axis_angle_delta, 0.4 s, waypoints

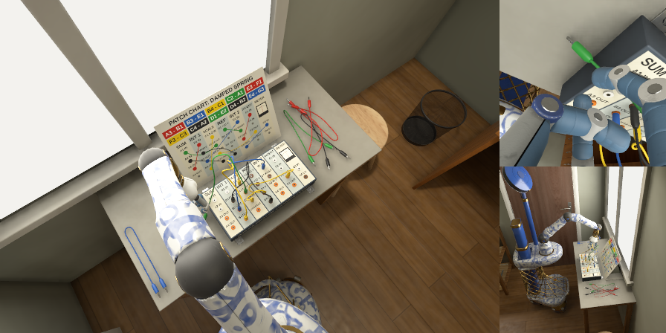R 533 -27 88, -35 -11 -93, 11 -99 7, 26, tips 0 28 102, 15 9 146, -15 9 146. Base. Camera 264 -21 995, 30 -22 -93, -58 -81 1

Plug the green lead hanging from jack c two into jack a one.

position: -1.2 0.7 -4.8; rotation: 0.44 0.17 -0.88 2.8; gripper: 2.6; thumb: 0.0 0.0 0.0; index: -0.1 0.0 -0.1; middle: 0.1 0.0 -0.1
base: 0.0 0.0 0.0
